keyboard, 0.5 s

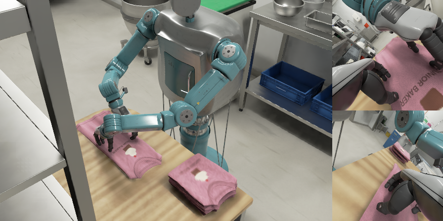R -162 1030 1137, 0 100 0, 67 -1 -74, 45, tips 15 17 124, 21 77 125, 4 77 125. L -257 1030 1055, 0 100 0, 67 0 -74, 45, tips 15 -17 124, 21 -77 125, 4 -77 126. Base. Camera 1848, 0 62 78, 100 0 0

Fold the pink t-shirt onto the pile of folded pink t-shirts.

R> f4 x16 thumb 0 13 -2 index 0 -9 -1 middle 0 -6 -1 L> f5 s1 x13 thumb 0 -11 -1 index 0 6 -1 middle 1 4 -2
